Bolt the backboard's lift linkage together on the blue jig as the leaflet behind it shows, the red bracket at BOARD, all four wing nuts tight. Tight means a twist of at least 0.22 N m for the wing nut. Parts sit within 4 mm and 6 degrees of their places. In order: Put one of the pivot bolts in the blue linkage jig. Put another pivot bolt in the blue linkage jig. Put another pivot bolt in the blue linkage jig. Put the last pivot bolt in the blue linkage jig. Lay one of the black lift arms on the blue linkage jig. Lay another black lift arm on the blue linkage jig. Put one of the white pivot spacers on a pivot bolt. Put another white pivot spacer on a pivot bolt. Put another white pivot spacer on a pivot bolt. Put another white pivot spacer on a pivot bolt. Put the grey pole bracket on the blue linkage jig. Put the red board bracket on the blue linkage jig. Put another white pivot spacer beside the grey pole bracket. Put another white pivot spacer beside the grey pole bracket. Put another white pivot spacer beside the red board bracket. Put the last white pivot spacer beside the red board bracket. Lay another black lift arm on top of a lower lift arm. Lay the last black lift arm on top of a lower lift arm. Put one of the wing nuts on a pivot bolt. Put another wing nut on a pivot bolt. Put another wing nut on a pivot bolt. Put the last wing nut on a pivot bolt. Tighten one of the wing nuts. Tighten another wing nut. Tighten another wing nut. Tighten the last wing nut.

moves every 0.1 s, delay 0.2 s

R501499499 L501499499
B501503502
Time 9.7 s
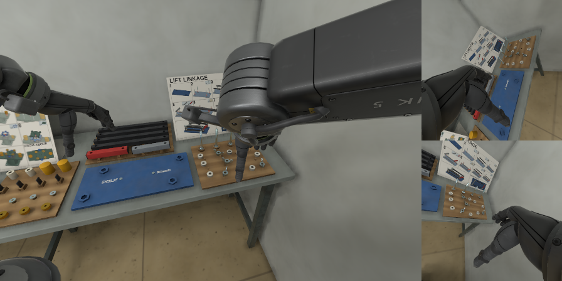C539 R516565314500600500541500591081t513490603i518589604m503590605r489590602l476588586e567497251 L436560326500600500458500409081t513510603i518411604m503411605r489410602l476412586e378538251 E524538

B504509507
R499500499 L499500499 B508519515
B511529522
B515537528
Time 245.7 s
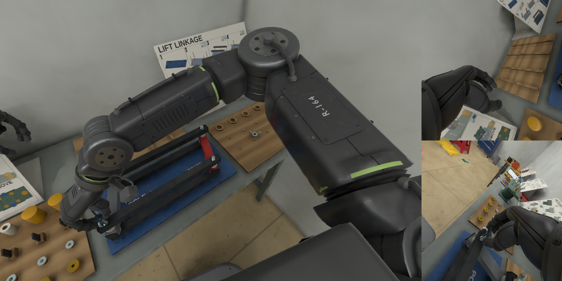C551 R439603278500600500418500443013t513526604i520550605m506552606r492536547l481536542e523542323 L391581312501600500502500400027t512481604i520441606m505440606r492466555l482467550e373537216 E480550

R502504499
R501504499
R501505499
R501504499
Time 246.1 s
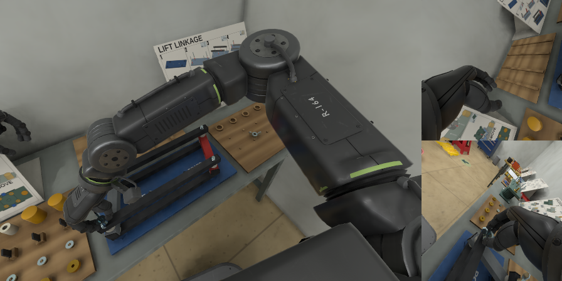C551 R440605278500600499418500443013t513526604i520550605m506552606r492536547l481536542e524543323 L391581312501600500502500400027t512481604i520441606m505440606r492466555l482467550e373537215 E480550

hold
R501503500t502514496m499493497
Rt502516496i498493498
Rt502517495m499492497
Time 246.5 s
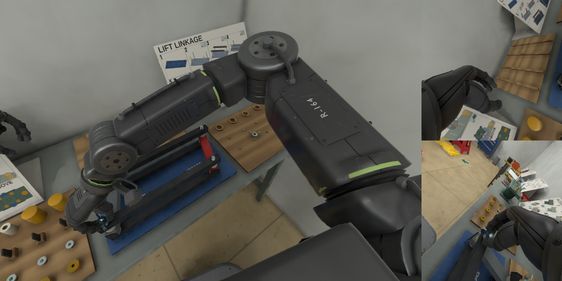C551 R440606278500600500418500443013t513525605i520549605m506552605r492536547l481536542e523543323 L391581312500600500502500400027t512481604i520441606m505440606r492466555l482467550e373537216 E480550

hold
Ri499492497
R501502500501506500500m500493498
R501502500501516499500
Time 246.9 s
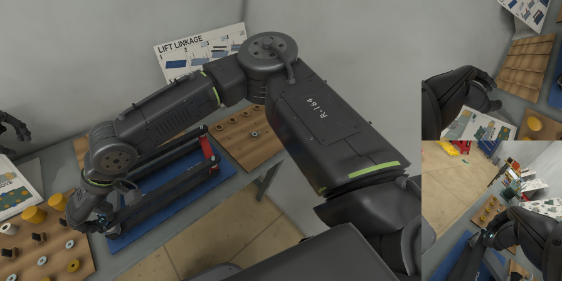C551 R440606278500600499418500443012t513525605i520549606m504551605r492536547l481536542e523544323 L391581312500600500502500400027t512481604i520441606m505440606r492466555l482467550e372537216 E480550

R501502499500530499500e497483496
R501502499500543499500e495494497
R500501499500552500500
R500499499500557501500
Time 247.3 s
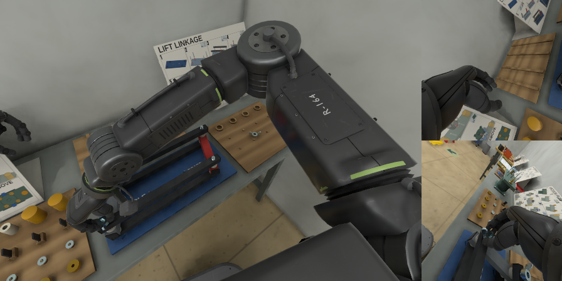C551 R440606278501600500410501456012t513526605i521549605m505552605r492536547l481536542e523540322 L391581312501600500502500400027t512481604i520441606m505440606r492466555l482467550e373537216 E480550

R499499500501559502500i498494498m500491496
R499500500501560502500
R499500500501560501500e460507482
R500500499501559501500e453477469
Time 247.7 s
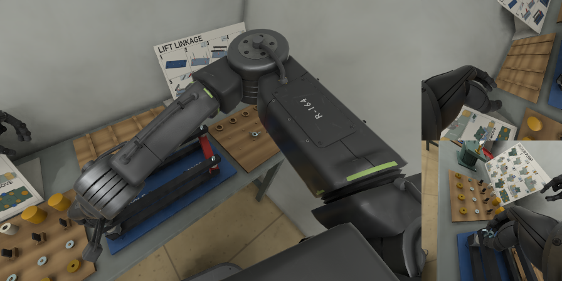C551 R440607278502600499403502525012t511526605i520549605m505552606r492536547l481536542e519542321 L391581312500600500502500400027t512481604i520441606m505440606r492466555l482467550e373537216 E480550

R500499500502549501500e458462466
R501499500502531501500e472466473
hold
hold
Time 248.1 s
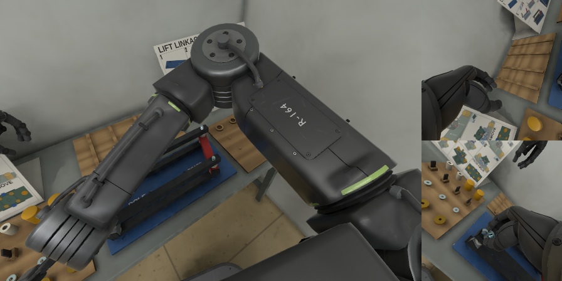C551 R439607278500600499437501577012t511526605i520549605m505552606r492536547l481536542e505538313 L391581312501600500502500400027t512481604i520441606m505440606r492466555l482467550e373537216 E480550

hold
hold
Rt504512496i499495498m500493497
Rt501504499i500498499m500498499
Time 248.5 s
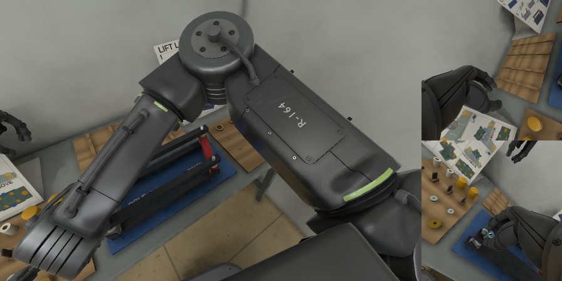C551 R439607278500600500443500582012t511526605i520549605m505552606r492536547l481536542e502533310 L391581312500600500502500400027t512481604i520441606m505440606r492466555l482467550e373537216 E480550

R501498500t500499500i500501500m500501500
R502494500t500499500i500501500m500501500
R504479502t500498500i500502500m500502500e507484499
R509465506t500498500i500502500m500502500e517474502
R526466520t500495500i500507500m500505500r500499501l500499501e535472511
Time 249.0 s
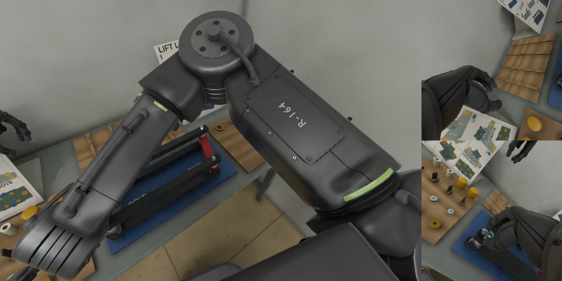C551 R439606279500600500443500582016t511524605i520550605m505554606r492536547l481536542e502533310 L391581312501600500502500400027t512481604i520441606m505440606r492466555l482467550e373537216 E480550

R544476535t501494500i500509500m500507500l501497502e553465515
R557489547500501499500i500508500r500500504l501498505e565461513
R562495551m500503500r500499504l500499503e572469513
R563499552r500499506l500500502e578484514
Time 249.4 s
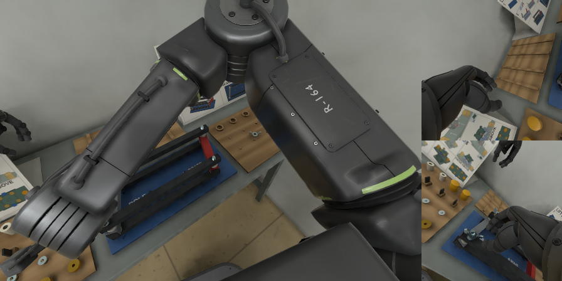C551 R446596285499600500442499582025t511520605i520556605m505558606r492535547l482534543e512524313 L391581312501600500502500400027t512481604i520441606m505440606r492466555l482467550e373537216 E480550

R563501552m500500499l500500501e582498514
R564504552r500500504l500500501e587510512
R564506552500501499500l500500501e589518506
R564507552l500500501e589522498
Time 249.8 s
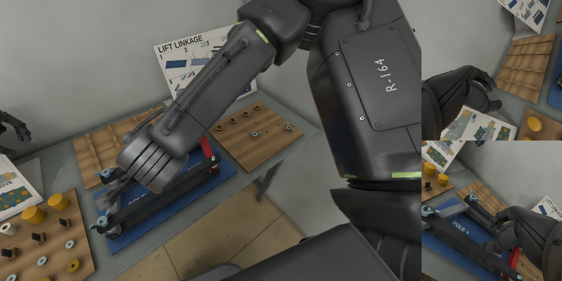C551 R463595300499600500443500582031t512517605i520561605m505561606r492534553l482533546e538516317 L391581312501600500502500400027t512481604i520441606m505440606r492466555l482467550e373537216 E480550

R563508551l500500501
R562509551500501500500l501500502e584535483
R562511551e579544478
R563513551e573548472
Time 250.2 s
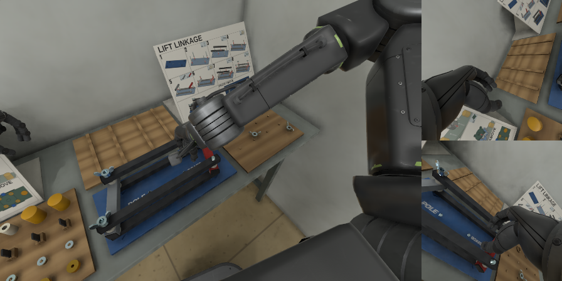C551 R487597320500600500444500583032t512517605i520561605m505561605r492534555l482533548e568523317 L391581312501600500502500400027t512481604i520441606m505440606r492466555l482467550e372537215 E480550

R563514551501501499500l500500501e561545469
R563516551501502499500e550540468
R561519550e537529471
R560522549e528524475
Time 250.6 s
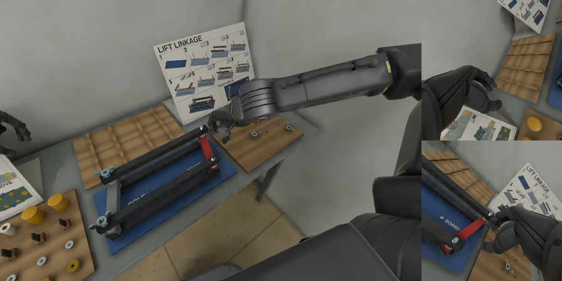C551 R508601337499600499444500583032t512517605i520561605m505561605r492534556l482533550e594538308 L391581312501600500502500400027t512481604i520441606m505440606r492466555l482467550e372537215 E480550

R558526548e520522481
R552532543e512517488
R545537536501501499500e504511496
R530536524
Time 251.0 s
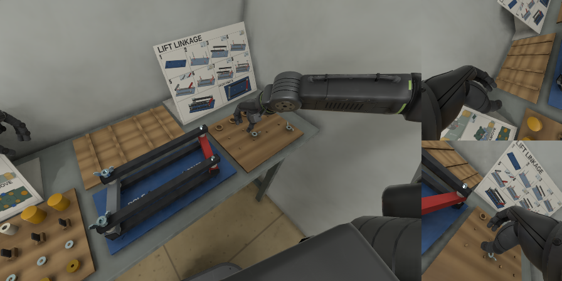C551 R528609354500600499445501584032t512517605i520561605m505561605r492534556l482533550e605548299 L391581312500600500502500400027t512481604i520441606m505440606r492466555l482467550e372537216 E480550

R516530513
R506519505
R501509501
hold
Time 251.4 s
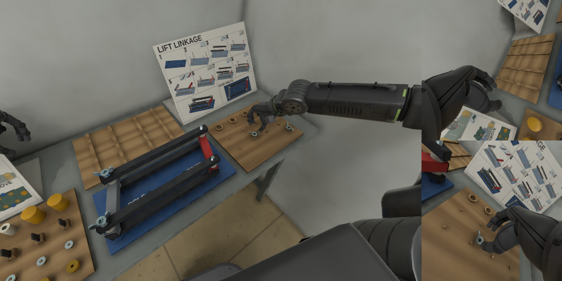C551 R540620364500600499446501584032t512517605i520561605m505561605r492534556l482533550e606551299 L391581312500600500502500400027t512481604i520441606m505440606r492466555l482467550e372537215 E480550

hold
hold
hold
hold
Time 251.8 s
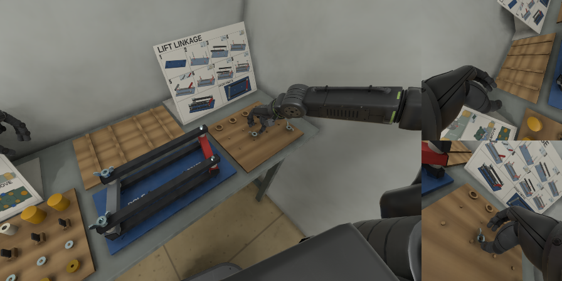C551 R540623365500600500446501584032t512517605i520561605m505561605r492534556l482533550e605551299 L391581312500600500502500400027t512481604i520441606m505440606r492466555l482467550e372537215 E480550

R499499499
hold
R499499499
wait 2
R500506498500502501500
R500513498500504501500
R500518498
R500518499
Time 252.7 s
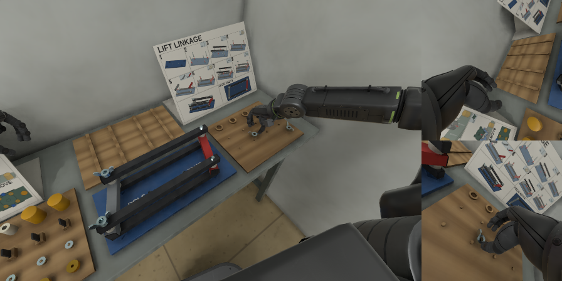C551 R540623365500600500446500584032t512517605i520561605m505561605r492534556l482533550e605551300 L391581312500600500502500400027t512481604i520441606m505440606r492466555l482467550e372537215 E480550

R500515499
R500511499e498507503 Le500500502
R501507499
R501503499
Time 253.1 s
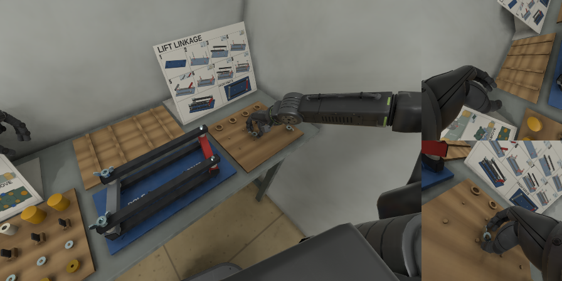C551 R540629365500600499449500586032t512517605i520561605m505561605r492534556l482533550e604553301 L391581312500600500502500400027t512481604i520441606m505440606r492466555l482467550e372537215 E480550

hold
hold
R500500499t500504500i500497500m500498500
Rt500506500i500495500m500496500
